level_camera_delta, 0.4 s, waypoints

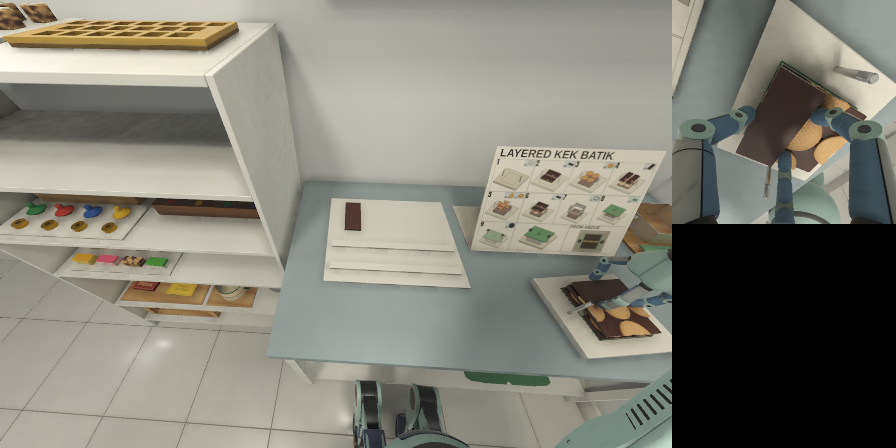R 656 515 216, 0 100 0, 7 0 -100, 69, tips 0 -44 147, 35 22 146, -36 22 146. Base. Camera 1400, 0 76 64, 100 0 0

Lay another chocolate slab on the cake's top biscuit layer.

R500499500500500500509t500497500i505502500m496501500 B500500500
